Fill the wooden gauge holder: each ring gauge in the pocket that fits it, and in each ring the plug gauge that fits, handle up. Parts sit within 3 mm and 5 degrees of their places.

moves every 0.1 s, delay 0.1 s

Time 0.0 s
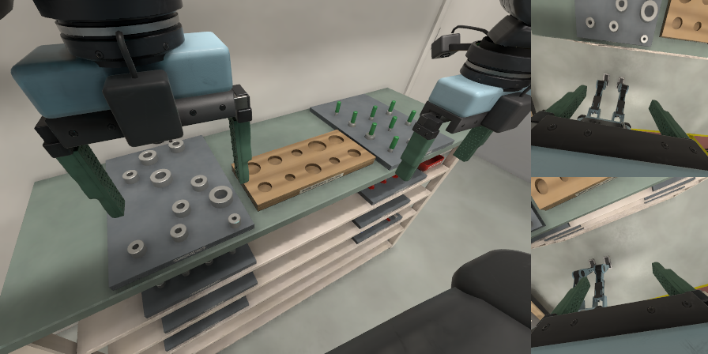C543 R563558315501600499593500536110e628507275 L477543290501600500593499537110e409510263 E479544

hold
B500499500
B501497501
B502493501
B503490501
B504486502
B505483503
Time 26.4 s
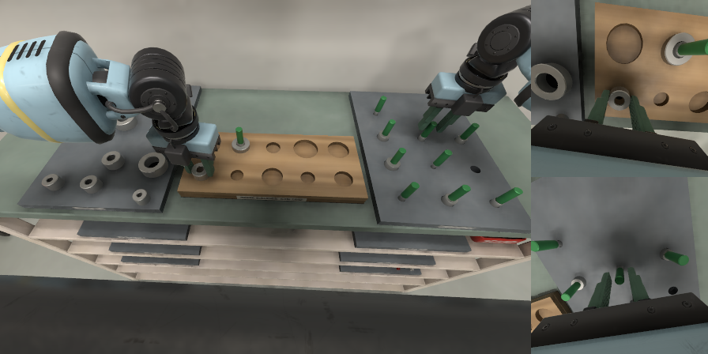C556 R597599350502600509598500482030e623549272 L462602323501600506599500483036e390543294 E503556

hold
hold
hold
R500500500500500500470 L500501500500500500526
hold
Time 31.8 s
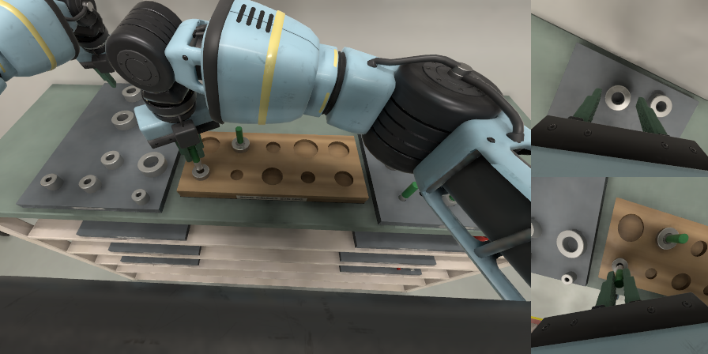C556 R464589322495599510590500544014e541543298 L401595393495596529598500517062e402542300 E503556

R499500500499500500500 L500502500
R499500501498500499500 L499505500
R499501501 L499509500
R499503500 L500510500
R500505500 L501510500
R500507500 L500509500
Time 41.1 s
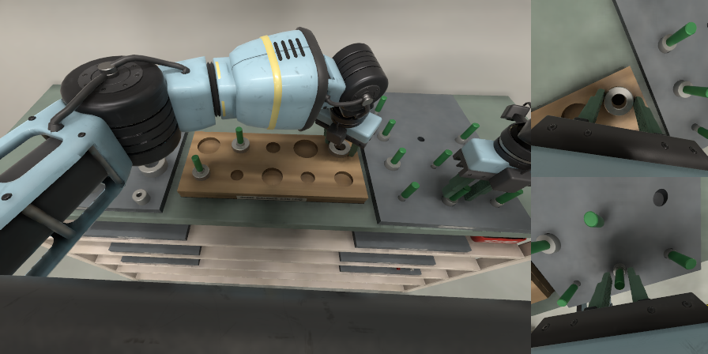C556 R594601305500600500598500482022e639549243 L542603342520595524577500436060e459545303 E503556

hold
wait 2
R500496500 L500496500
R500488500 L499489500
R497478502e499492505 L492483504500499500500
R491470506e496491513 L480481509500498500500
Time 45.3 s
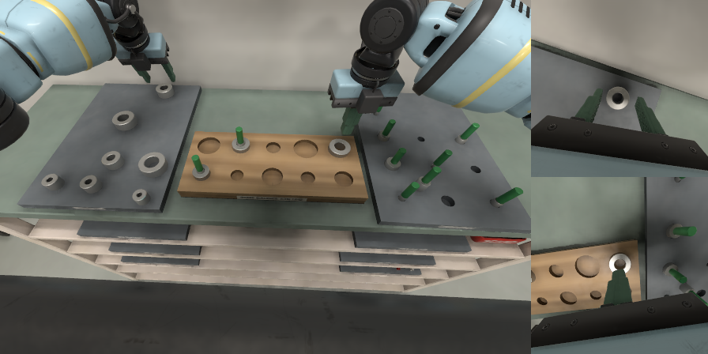C556 R542590339500600502600500504000e601548290 L423595397498594535600500506058e410543303 E503556

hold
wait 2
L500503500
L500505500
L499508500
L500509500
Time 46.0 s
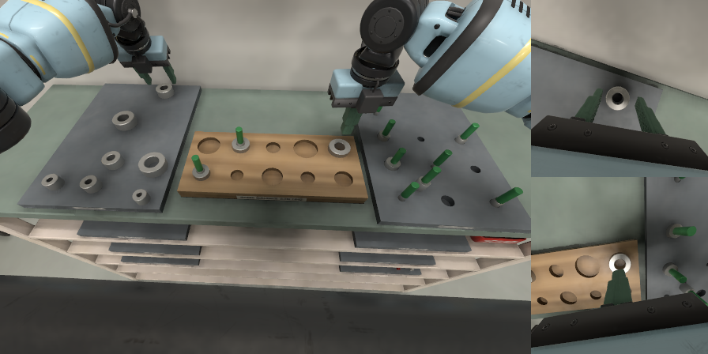C556 R542590339500600502600500504000e601548290 L423597397498594535600500506058e410544303 E503556

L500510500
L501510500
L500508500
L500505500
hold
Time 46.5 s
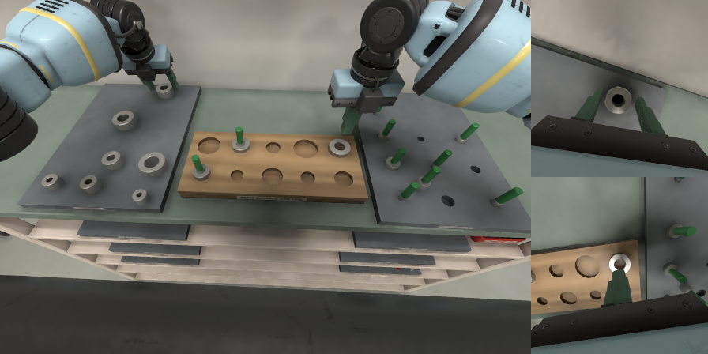C556 R542590339500600502600500504000e601548290 L423602397498594535600500506058e410546303 E503556

hold
hold
R500500500500500500530 L500500500500500500460
L500500500500500500460
L500500500500500500460
L500500500500500500460
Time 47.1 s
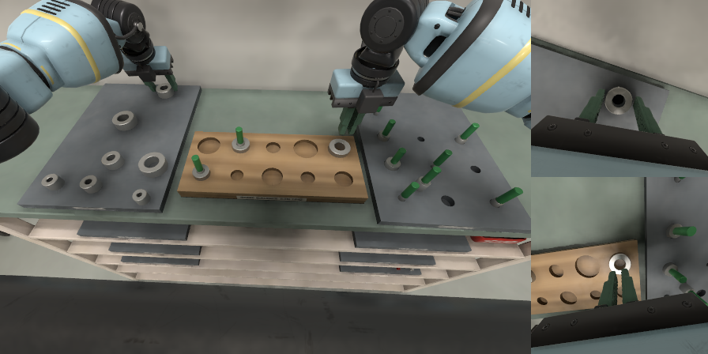C556 R542590339500600502600500504017e601548290 L423602397498594535600500506045e410546303 E503556

L500500500500500500490
L500500500500500500490
R504499498 L500496500500500500490
R510498494 L501489499
R519495487500502501500 L506480495500501500500
R529493480500504501500 L515475486500502500500
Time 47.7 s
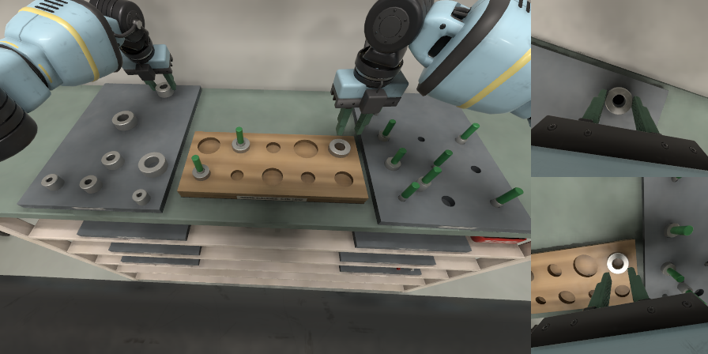C556 R544590338500600502600500504030e603547289 L424600397498594535600500506045e410545303 E503556

R531493480499504500500 L518478481500503500500
R524494485 L516487483
R513497491499501500500 L510495490
Re506496496 L504499496500501500500
Le498497499
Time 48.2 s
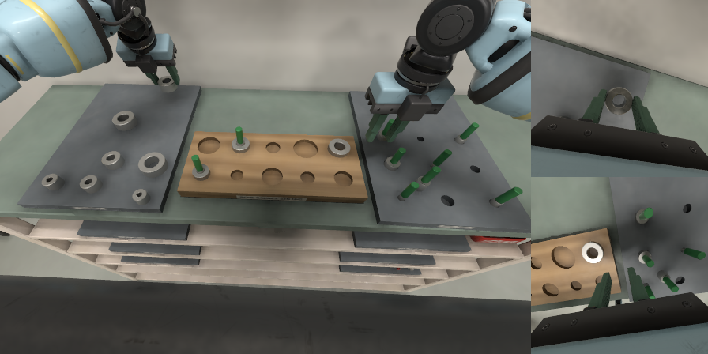C556 R556586330500600501600500499030e614547281 L431592390499594535600500503045e402541300 E503556

hold
R500499500
hold
hold
R503499498 L505498495
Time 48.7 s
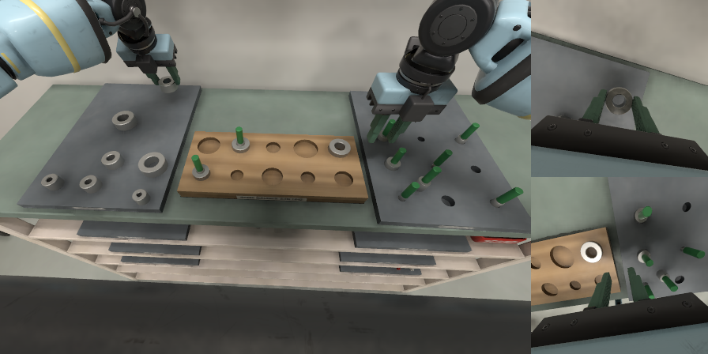C556 R557586330500600501600500499030e615546280 L431592390499594535600500502045e402540300 E503556

R506498496 L512496489500502500500
R510497493500501500500 L522494479500504500500
R515497490500502500500 L530493471500506500500
R520495487500503500500 L536492465500508500500
R525494484500504500500 L538491462500509500500
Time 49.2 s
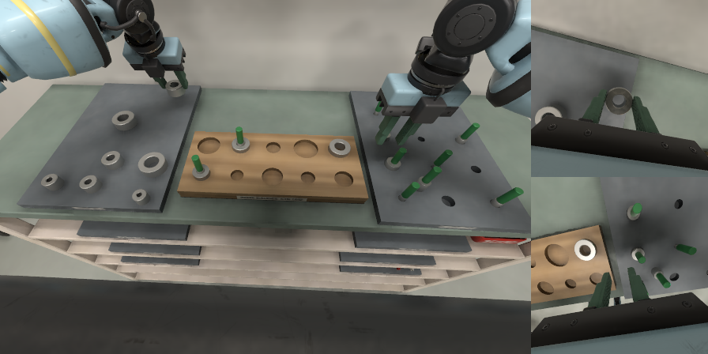C556 R561585327500600501600500498030e618546277 L440590382501594535600500497045e398539298 E503556

R527494483500504500500 L539491462500510500500
R527494483499504500500 L539491462499511499500
R524495485499503500500 L540492462499512499500
R520496487499503500500 L540492462500512500500
R517499489 L540491462500512500500
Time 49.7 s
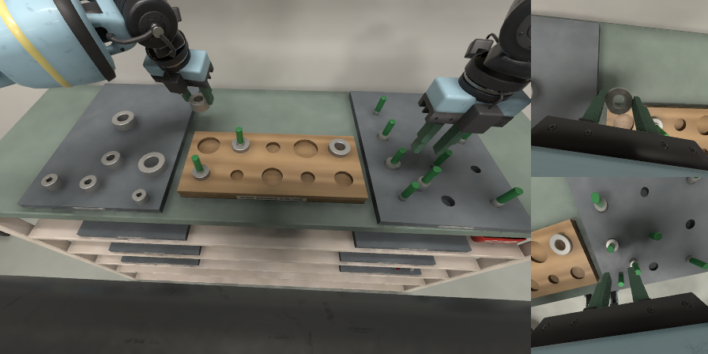C556 R574582318500600500600500491030e628545266 L461586362508594534598500478045e395537297 E503556

R515501490500502500500 L539491462500512500500e509492504
R510506493 L539492462500512500500e512491505
R506509496 L539492462500512500500
R502510499 L539494463500511499500
R501509500 L539499463500510499500
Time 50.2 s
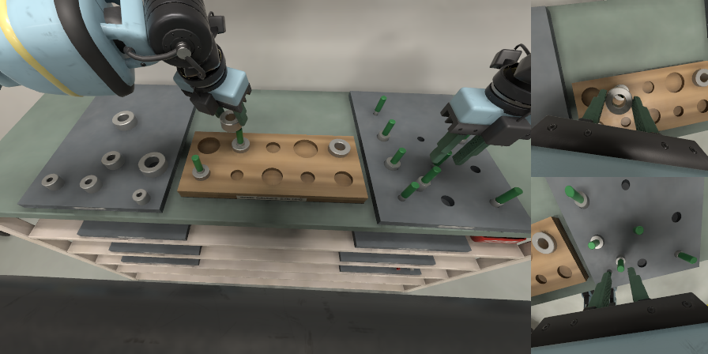C556 R581584314499600500599501488030e633545259 L482582342515593532590500457045e401533300 E503556

R500506500 L537507464500508500500
R500504500 L533517467500507500500
L524525476
L514529486500502500500
L507527494
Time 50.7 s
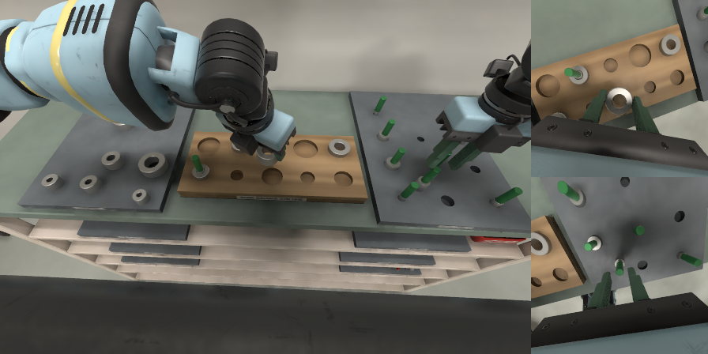C556 R581587314500600500599500488030e633546258 L500588324519593530583501445045e413536304 E503556

L502521498
L500514499
L500508500
L500504500
hold
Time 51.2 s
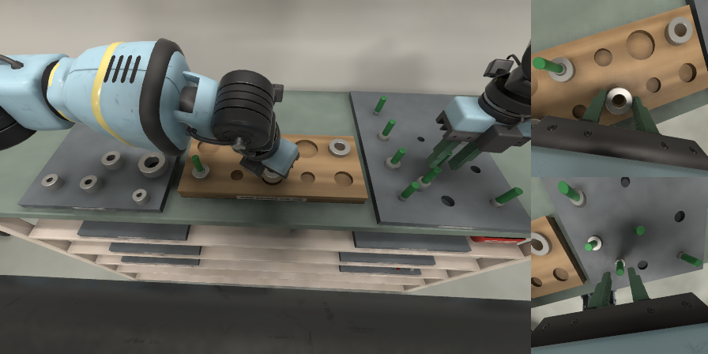C556 R581587314500600500599500488030e633546258 L502598323520593530583501444045e415542305 E503556

hold
hold
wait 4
R500504499 L500499500499501500500
R500508499 L500499500498500500500
R501513499 L500500500
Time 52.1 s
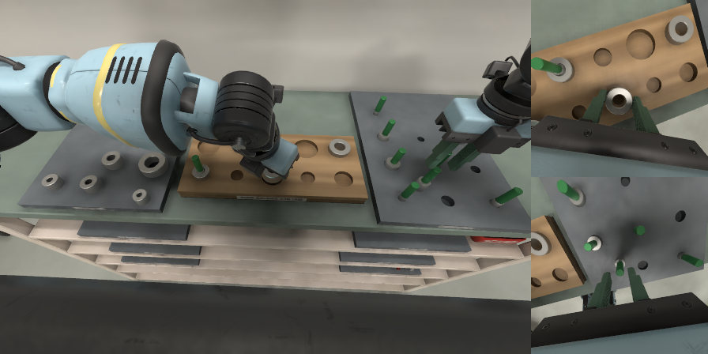C556 R581588314500600500599500488030e633546258 L502599323520594529583500444045e415542305 E503556

R501515500 L500502500
R500516500 L500504500
R500515500 L500505500
R500512500 L500505500
R500508500 L500505500
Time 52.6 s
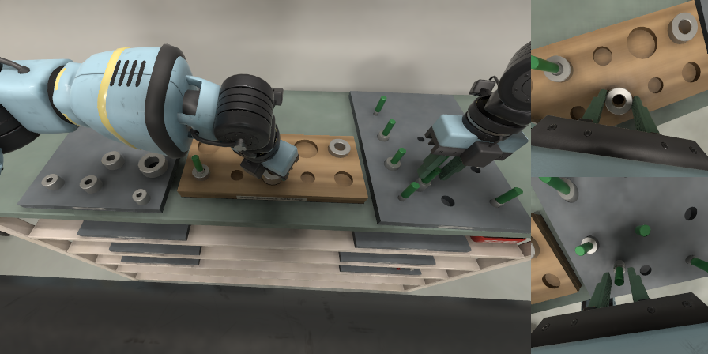C556 R581596313500600500599500488030e633549257 L502601323520594528583500444045e415543305 E503556

L500506500
L500507500
hold
Le500496500
hold
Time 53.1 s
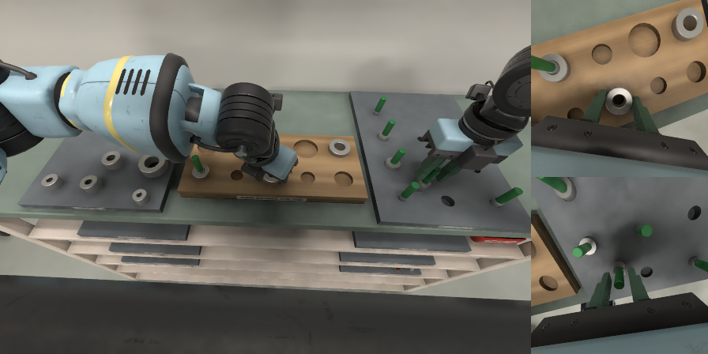C556 R581597314500600500599500488030e633550257 L502603323519594529583500444045e415544305 E503556

hold
R500501500500500499470 L500501500499500500521
hold
R500500500500500500500 L500500500500500500500
hold
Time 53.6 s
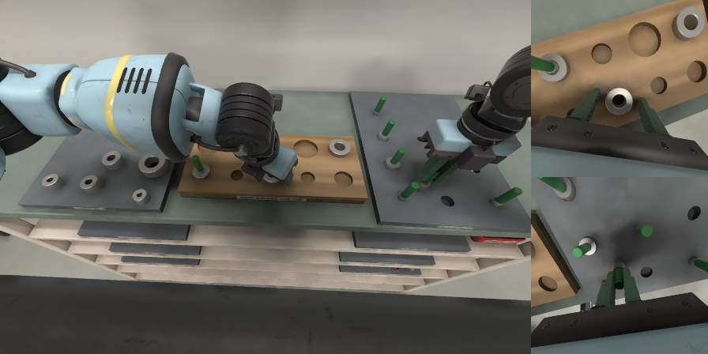C556 R581598314500600500599500488015e633550257 L502603323519594528583499444066e415544305 E503556

R500498500 L500498500
R500492500 L499493500
R498484501 L497486501
R492477505500499500500 L486482506499499500500
R486475509e491490517 L476482511498497501500
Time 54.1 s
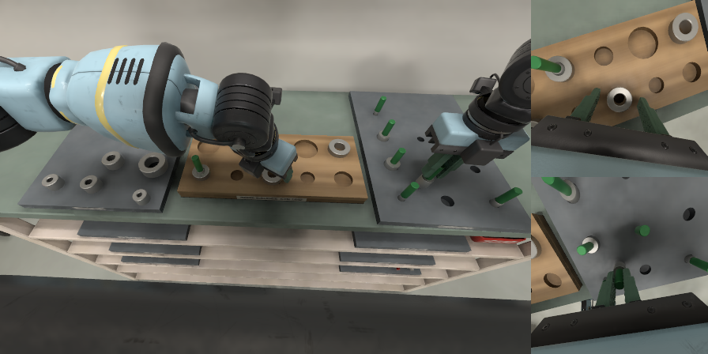C556 R580593314500600500599500488014e633549258 L501599323519594528583499444066e415542305 E503556

R483482511500499500500 L475489512498496501500
R485491510500498500500 L481495509
R492497506 L490499504
L497500501
R500499500
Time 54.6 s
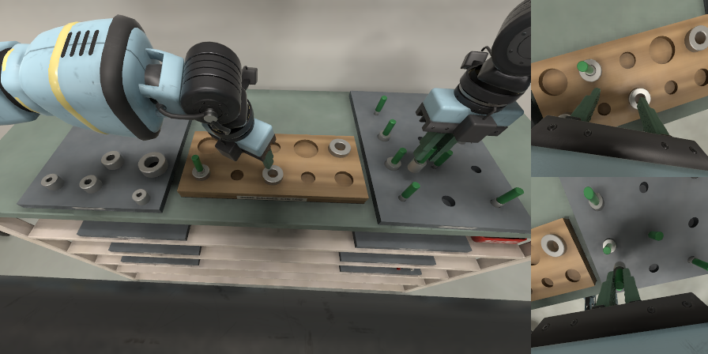C556 R574586318500600500600500490014e628546265 L491594327518595527585499447066e406539302 E503556

hold
L499500500
R497500501 L493500503499499500500
R494499503 L485499506499498500500
R489499507500499500500 L473498512498496501500
R484498510 L461498517497494501500
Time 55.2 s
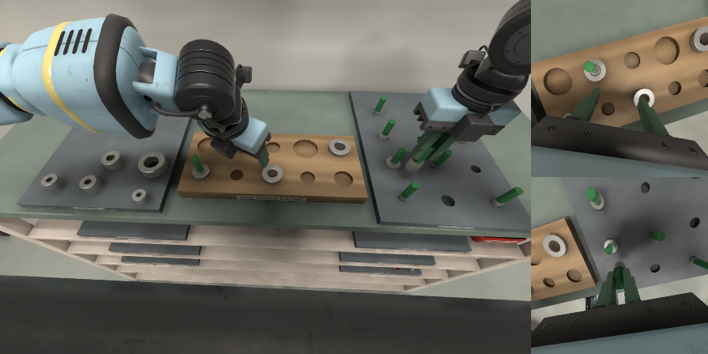C556 R573586319500600500600500490014e627546266 L488594329517595526586499449066e403539301 E503556

R479498514501498500500 L453498521496492501500
R474497516501496500500 L450498522495490502500
R472497517500495500500 L450497522494489502500e477495486
R472497518500496500500 L451497522494488502500
R471497519501496500500 L450497522494488502500
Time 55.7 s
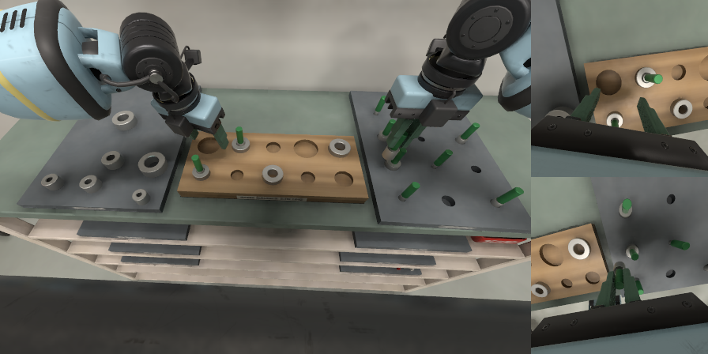C556 R561585326500600501600500496014e619546277 L464593339511597520593497463066e390538294 E503556

R472496518501496500500e475494520 L450497522494488502500
R474497516501496500500 L450497522494487502500
R478499514501497500500 L449497522493487503500
R481502512501498500500 L450498522493488503500
R484503510500498500500 L451497522494489502500
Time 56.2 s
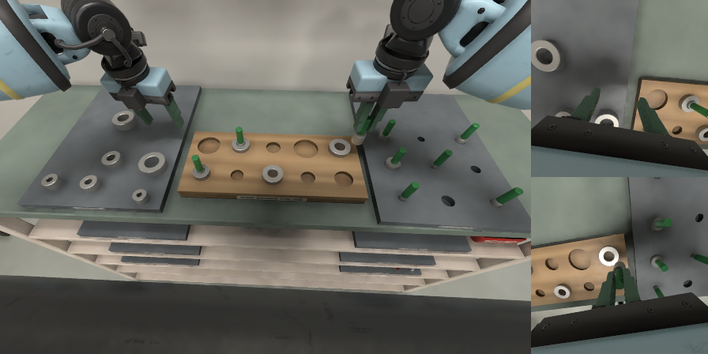C556 R547584336500600502600500502014e606545287 L437592351504599510599497486066e383538289 E503556

R489506507 L451498522495490502500
R494509504 L452498521496491502500
R498510502501500500500 L459500518497493502500
R500509500 L467503514498495501500
R500506499 L480510509499497501500
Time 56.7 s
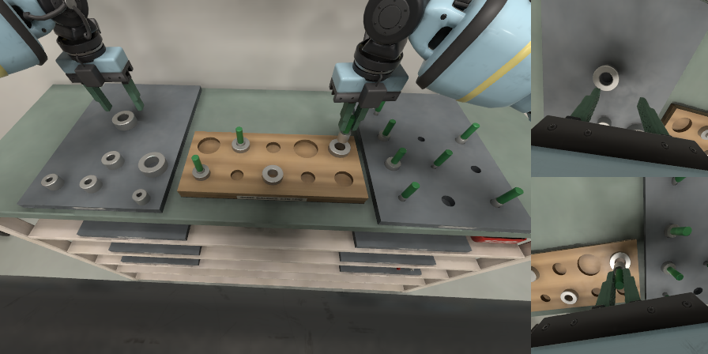C556 R542588339500600502600500504014e601547290 L411590362501600501600499504066e384538289 E503556

R500503500 L489514505
R500501500 L496513503
L499509501
hold
hold
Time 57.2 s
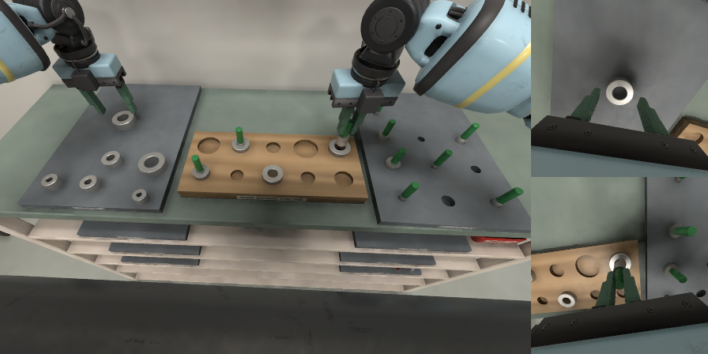C556 R542590339500600502600500504014e601548290 L405596365500600500600500506066e385540291 E503556

hold
hold
hold
R501500500499500500500 L500503500e500497500
R501500500498500500500 L500506500
R500501501 L500508500
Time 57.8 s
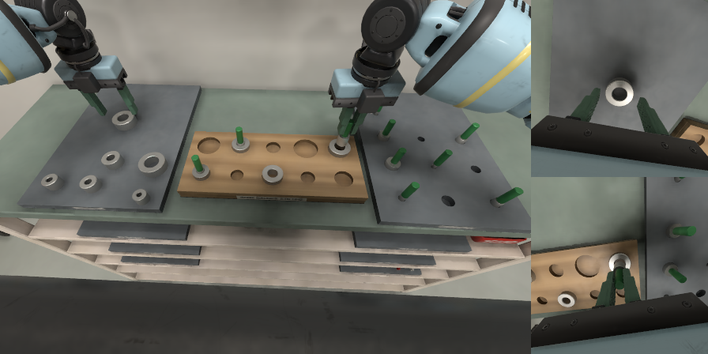C556 R542590339500600501600500504014e601548290 L405597365500600500600500507066e385540291 E503556

R500503501 L500510500
R500506500 L500510500
R500508499 L500509500
R500510499 L500507500
R500513500 L500505500
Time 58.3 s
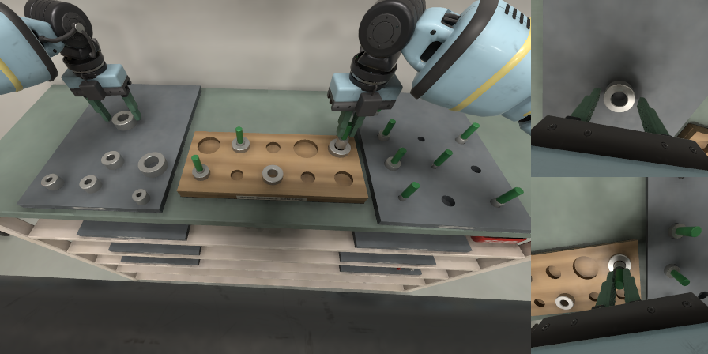C556 R542593339500600500600500504014e601549290 L405602365500600500600500506066e385542291 E503556

R500513500 L500503500
R500511500
R500506500
hold
hold
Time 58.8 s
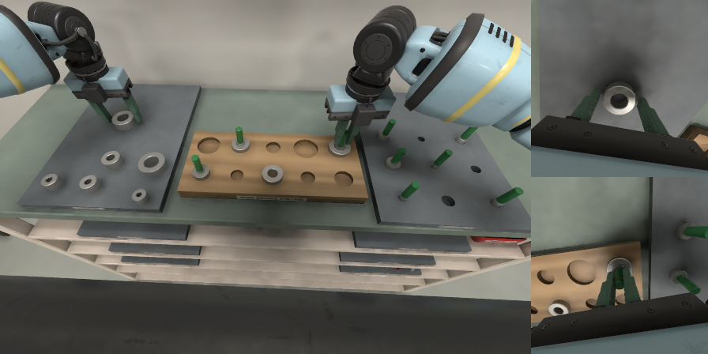C556 R542598339500600500600500504014e601552289 L405603365500600500600500506066e385542291 E503556

R500500500500500500516 L500500500500500500460
L500500500500500500460
L500500500500500500460
L500500500500500500490
R500499500 L500498500500500500490
R500493500 L501492499500500500490
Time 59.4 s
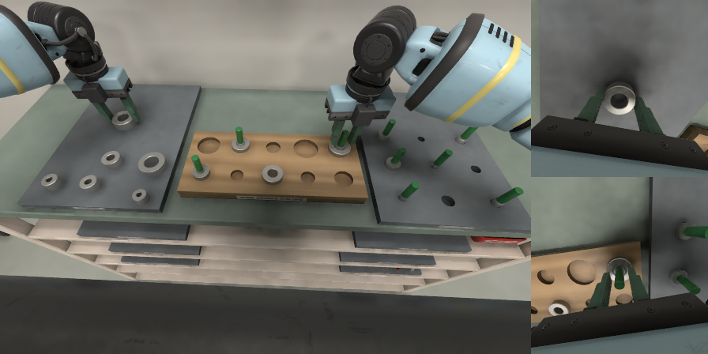C556 R542598339500600500600500504030e601552289 L405603365500600500600500506053e385542291 E503556

R500483500e501487501 L503484499
R502470501e500482502 L513479495500501500500
R505462502e500482501 L523478491500502500500
R507468502501501500500e501486500 L525484491
R507479502e504489498 L519493493500501500500
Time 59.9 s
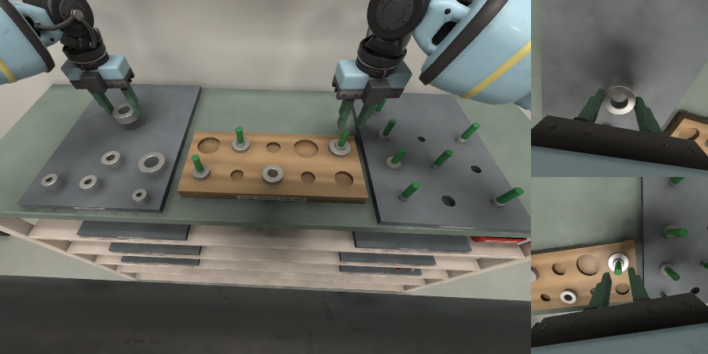C556 R544584340500600501600500504030e601546290 L412594362500600501600500505053e385539290 E503556

R505491501 L510499496
hold
L501498500
hold
hold
